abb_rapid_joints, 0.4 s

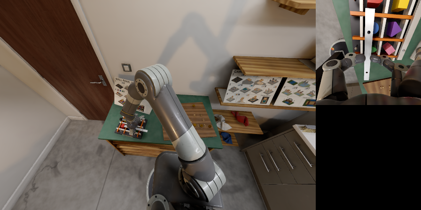R joints -41 46 13 110 -34 30 74, 388 391 944, 4 0 -100, 99 -14 4, 10, tips 0 -20 158, 30 126 155, 0 14 160, -30 123 158. Torso joints 929. Base. Camera 14 164 1791, 60 6 -79, 9 -100 0
MoveAbsJ [-40.6,45.9,12.6,110.0,-33.9,29.7,73.9], vmax, fine, tool0;
g_MoveTo 10.4;
Set_thumb [0.0,-19.6,157.8];
Set_index [30.3,125.8,155.4];
Set_middle [0.0,14.1,160.0];
Set_ring [-30.3,123.2,158.3];
Set_torso [929.3];
Set_base [0.0,0.0,0.0];

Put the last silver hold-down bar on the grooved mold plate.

MoveAbsJ [-46.8,50.2,13.8,101.8,-34.6,34.4,77.7], vmax, fine, tool0;
g_MoveTo 0.0;
Set_thumb [0.0,-15.6,155.6];
Set_index [30.3,126.2,155.1];
Set_middle [0.0,8.0,157.2];
Set_ring [-30.3,123.1,159.0];
Set_base [0.1,0.0,0.0];
